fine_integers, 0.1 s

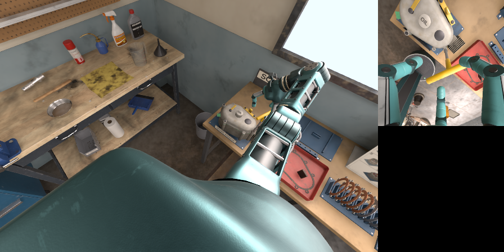R 640 122 310, 0 0 -100, 26 -97 0, 77, tips 0 -47 152, 40 23 152, -40 23 152. Base. Camera 77 49 889, 36 37 -86, 72 -69 0
64002,12226,31030,-31128,-4108,-5,7713,0,-4725,15224,4043,2334,15239,-4041,2333,15232,0,0,0

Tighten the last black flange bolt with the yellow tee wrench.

64006,12213,29076,-31145,-4247,45,7766,0,-4738,15257,4014,2275,15254,-4021,2329,15246,16,0,-4
